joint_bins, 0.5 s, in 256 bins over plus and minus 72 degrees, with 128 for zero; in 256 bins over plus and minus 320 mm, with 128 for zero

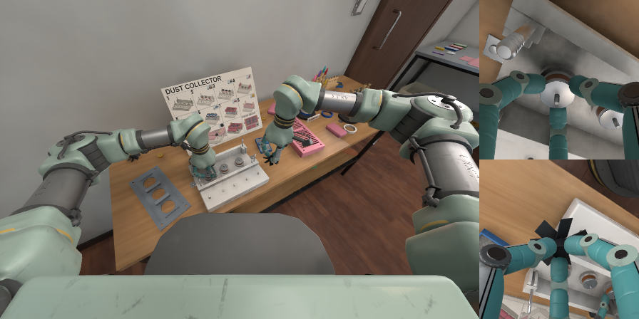R joints 88 33 -91 104 -122 104 99, 478 -122 131, -3 6 -100, -49 87 7, 11, tips 0 -12 145, 13 7 146, -12 7 146. L joints 71 33 -85 105 -142 108 37, 465 131 34, 0 -1 -100, 100 -1 0, 26, tips 0 19 144, 18 -12 145, -19 -12 145. Torso joints 344. Base. Head 0 52. Camera 101 0 592, 61 0 -79, 0 -100 0

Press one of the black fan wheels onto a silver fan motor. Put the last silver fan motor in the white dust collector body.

128 128 128 127 128 128 127 0 128 128 128 128 128 128 128 128 128 126 127 128 126 127 126 127 42 128 128 128 128 129 128 128 128 129 128 128 128 128 128 128
